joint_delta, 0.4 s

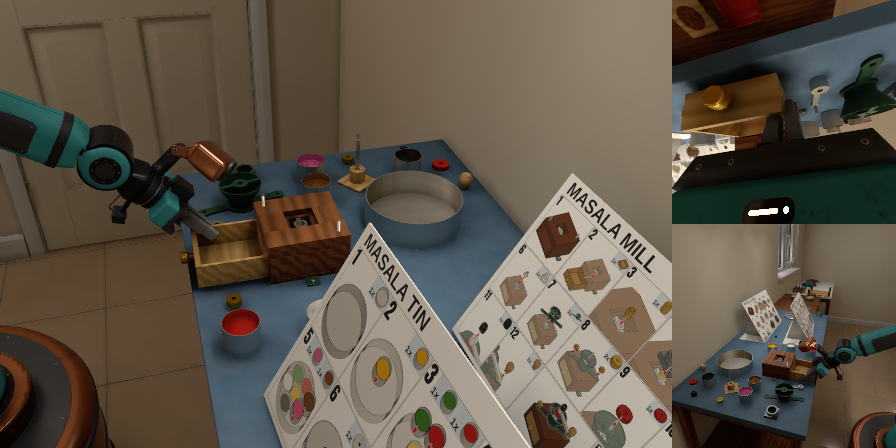R joints 10 -17 139 -1 17 0, 559 -90 42, 65 -12 -75, 17 99 -1, 5. Camera 364 -1056 747, 34 74 -58, 91 -41 1

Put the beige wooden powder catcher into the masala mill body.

R499538471490490510495
